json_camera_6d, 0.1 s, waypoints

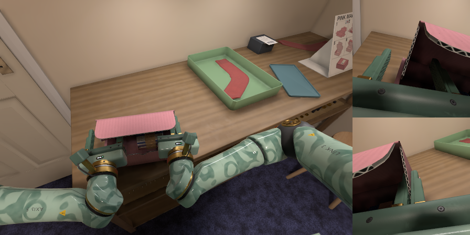R -9 10 519, -14 -72 68, 99 -8 12, 2. L -217 42 491, -25 -70 67, 97 -21 13, 70. Base. Head -11 48. Camera 1318, 0 -66 -75
{"right": {"position": [-0.009, 0.010, 0.519], "rotation": [0.029, -0.686, -0.727, 0.990, -0.080, 0.115], "gripper": 0.002}, "left": {"position": [-0.217, 0.042, 0.491], "rotation": [-0.048, -0.681, -0.731, 0.968, -0.212, 0.134], "gripper": 0.070}, "base": [0.000, 0.000, 0.000], "head": [-0.193, 0.845]}

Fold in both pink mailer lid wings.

{"right": {"position": [-0.010, 0.011, 0.520], "rotation": [0.026, -0.693, -0.720, 0.990, -0.082, 0.115], "gripper": 0.000}, "left": {"position": [-0.217, 0.042, 0.492], "rotation": [-0.049, -0.684, -0.728, 0.969, -0.210, 0.132], "gripper": 0.076}, "base": [0.000, 0.000, 0.000], "head": [-0.190, 0.845]}
